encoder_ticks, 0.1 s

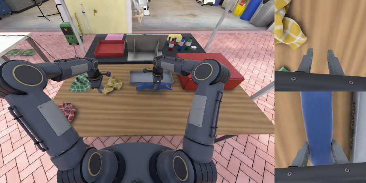R joints -3 50 11 71 -31 66 -65, 582 -137 96, 0 1 -100, 100 0 0, 43. L joints 9 34 9 87 -28 62 -77, 517 263 122, 0 -1 -100, -100 -1 0, 30. Torso joints 466. Base. Head 0 52. Camera 50 1 693, 62 0 -78, 0 -100 0
2010,2619,2173,2860,1699,2798,1308,43,2150,2429,2154,3040,1724,2755,1174,30,466,0,0,2048,2047,2635

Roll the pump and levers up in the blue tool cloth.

2010,2619,2173,2859,1700,2799,1307,37,2150,2429,2154,3040,1724,2754,1174,30,466,5,5,2049,2047,2634
